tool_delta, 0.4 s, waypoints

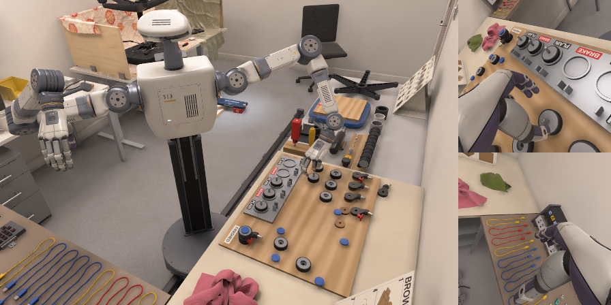R -504 543 788, 0 100 0, 25 0 -97, 96, tips 15 -12 123, 21 106 124, 4 106 125, -13 107 122, -28 104 102. L 305 885 1098, -1 100 0, 77 0 64, 59, tips 15 -10 124, 24 -83 126, 7 -84 125, -10 -40 66, -22 -39 59. Base. Camera 959, -3 58 81, 100 5 0

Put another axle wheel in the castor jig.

R500500500 L492516502500500499500t500499500i500500500m500500500r500500500l500500500 B500500500
